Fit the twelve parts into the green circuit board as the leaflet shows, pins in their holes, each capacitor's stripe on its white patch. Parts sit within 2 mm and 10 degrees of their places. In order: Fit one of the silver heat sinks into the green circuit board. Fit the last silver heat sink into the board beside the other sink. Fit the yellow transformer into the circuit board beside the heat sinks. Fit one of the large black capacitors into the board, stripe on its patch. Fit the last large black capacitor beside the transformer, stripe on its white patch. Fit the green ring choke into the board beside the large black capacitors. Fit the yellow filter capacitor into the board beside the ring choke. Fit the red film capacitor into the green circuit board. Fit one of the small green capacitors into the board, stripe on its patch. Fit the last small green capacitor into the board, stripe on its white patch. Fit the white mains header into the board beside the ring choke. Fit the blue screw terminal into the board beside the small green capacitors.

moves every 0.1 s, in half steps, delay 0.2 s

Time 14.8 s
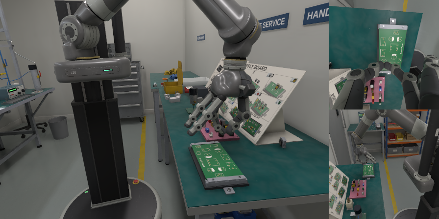C518 R543559380493600499400493494000t500488675i530613667m500508678r470610668e492427433

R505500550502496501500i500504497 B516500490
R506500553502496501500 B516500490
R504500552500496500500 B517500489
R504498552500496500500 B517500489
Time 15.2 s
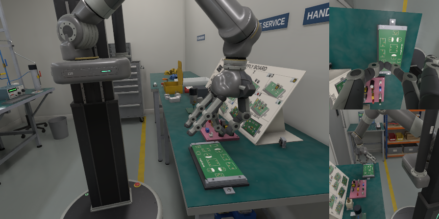C518 R543559380493600500400493494000t500488675i530615665m500508678r470610668e492424429

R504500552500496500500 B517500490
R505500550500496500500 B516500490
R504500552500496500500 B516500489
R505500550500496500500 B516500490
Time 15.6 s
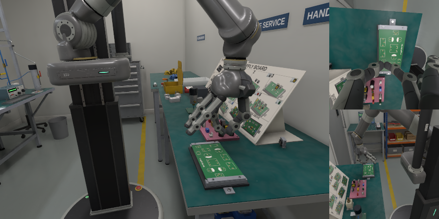C518 R543559380493600499400493494000t500488675i530616664m500508678r470610668e492422426

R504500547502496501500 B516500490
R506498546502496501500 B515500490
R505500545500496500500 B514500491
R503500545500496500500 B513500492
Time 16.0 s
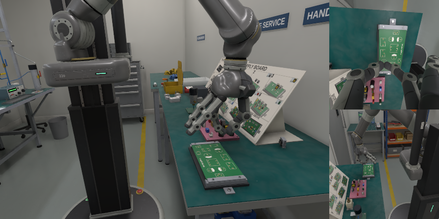C518 R543559380493600500400493494000t500488675i530616664m500508678r470610668e492420423

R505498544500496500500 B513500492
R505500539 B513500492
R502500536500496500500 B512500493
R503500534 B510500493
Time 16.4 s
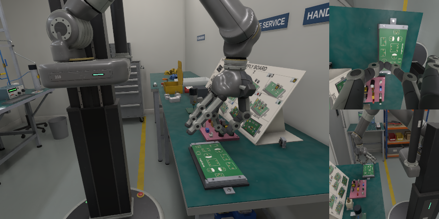C518 R543559381493600500400493494000t500488675i530616664m500508678r470610668e492419420

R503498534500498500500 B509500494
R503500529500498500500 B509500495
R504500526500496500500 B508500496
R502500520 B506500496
